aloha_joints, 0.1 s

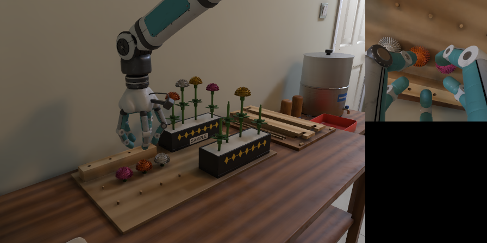R joints 6 58 62 0 61 -40, 747 -78 126, -1 0 -100, 83 55 -1, 51, tips 0 -33 147, 31 -10 146, 20 27 147, -20 27 147, -32 -10 146. Torso joints 702. Base. Camera 278 477 441, 49 -80 -34, -86 -51 -2
[0.113, 1.008, 1.080, -0.001, 1.057, -0.696, 0.32, 0.000, -0.033, 0.147, 0.031, -0.010, 0.146, 0.020, 0.027, 0.147, -0.020, 0.027, 0.147, -0.032, -0.010, 0.146, 0.702, 0.000, 0.000, 0.000]

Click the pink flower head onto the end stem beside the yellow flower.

[0.066, 1.113, 0.951, -0.001, 1.072, -0.663, 0.32, 0.000, -0.034, 0.147, 0.031, -0.011, 0.146, 0.020, 0.027, 0.147, -0.019, 0.027, 0.147, -0.032, -0.011, 0.146, 0.703, 0.000, 0.000, 0.000]
